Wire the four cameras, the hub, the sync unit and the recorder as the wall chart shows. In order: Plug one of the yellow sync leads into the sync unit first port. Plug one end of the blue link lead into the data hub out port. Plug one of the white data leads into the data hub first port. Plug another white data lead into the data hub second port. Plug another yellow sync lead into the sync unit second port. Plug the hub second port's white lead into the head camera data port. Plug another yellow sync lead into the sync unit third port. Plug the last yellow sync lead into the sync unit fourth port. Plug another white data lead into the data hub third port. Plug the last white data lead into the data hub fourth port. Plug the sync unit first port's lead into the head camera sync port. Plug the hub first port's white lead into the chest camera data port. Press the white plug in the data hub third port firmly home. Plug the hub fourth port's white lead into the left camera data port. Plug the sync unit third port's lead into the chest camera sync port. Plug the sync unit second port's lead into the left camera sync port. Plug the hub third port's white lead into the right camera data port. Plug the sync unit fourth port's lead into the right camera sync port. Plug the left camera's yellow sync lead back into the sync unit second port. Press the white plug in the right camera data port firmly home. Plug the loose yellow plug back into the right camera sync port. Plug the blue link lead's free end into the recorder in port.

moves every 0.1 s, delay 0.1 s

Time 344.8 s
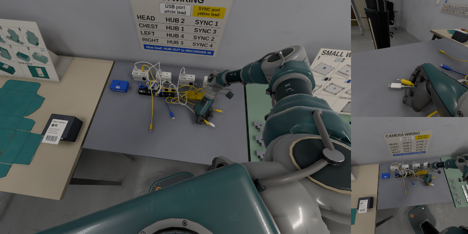C566 R538687327524590462415500447010t518529607i518565608m506543574r490540564l478540556e572580320 E482565

Rl501500502
hold
R500498498
R499497498l500500502
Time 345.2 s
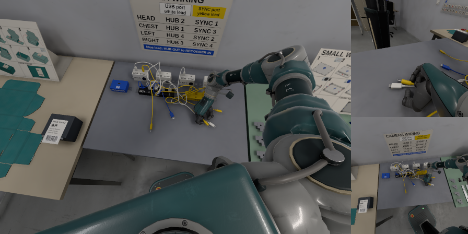C566 R539687327524590462415500447013t517527606i517566608m506543574r490540566l479540558e572580320 E482565

R499496499
R499495499t500501500
hold
hold
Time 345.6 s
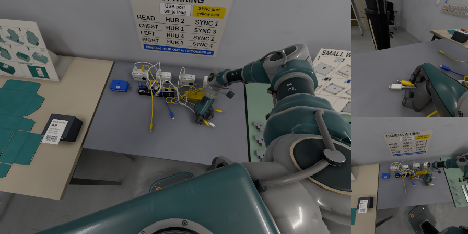C566 R539685327524590462415500447013t517527606i517566608m506543574r490540566l478539560e573579320 E482565

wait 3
R499499497501499500500i500499500
R498499495501498500500t501504499i501496499m500500499r500500499l500500499
R497499493500497500500t500502500i500498500m499500500r500500501l501500500
R495499492500498500500t500502499i500497499m499500500r500501500
